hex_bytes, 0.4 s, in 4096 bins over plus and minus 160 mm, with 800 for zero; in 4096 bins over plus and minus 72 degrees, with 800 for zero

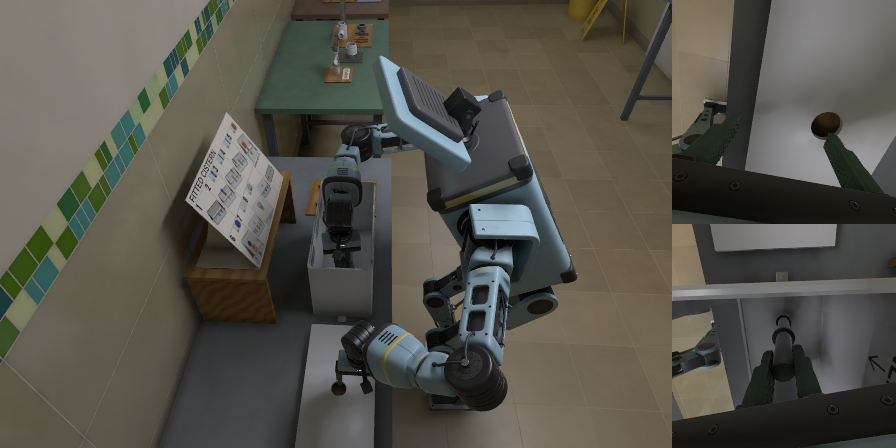R -28 1094 945, 0 100 0, -99 0 -11, 21. L 15 1192 608, -1 100 1, -100 -1 8, 98. Base. Camera 1264, -3 70 71, 100 4 0

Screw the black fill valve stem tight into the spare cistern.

800800800800800800AC88008008008008008001CD800800800
